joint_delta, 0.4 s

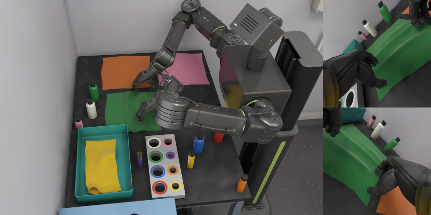R joints 100 74 -117 136 -137 62 -104, 429 -248 40, -2 1 -100, 100 0 -2, 50, tips 13 8 104, 17 71 105, 3 70 105, -11 71 102, -24 73 92. L joints 105 -1 -115 110 60 -76 120, 423 -88 41, -1 0 -100, -100 0 1, 50, tips 12 -8 104, 17 -71 105, 3 -71 105, -10 -71 102, -23 -73 92. Torso joints 610. Base. Camera 505 853 1107, -10 -68 -73, -99 12 3

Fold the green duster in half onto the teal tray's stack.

R487435523396537462474499t500500500i500500500m500500500r500500500l500500500 L476521500410494542408501t500500500i500500500m500500500r500501500l500500500 B500500500
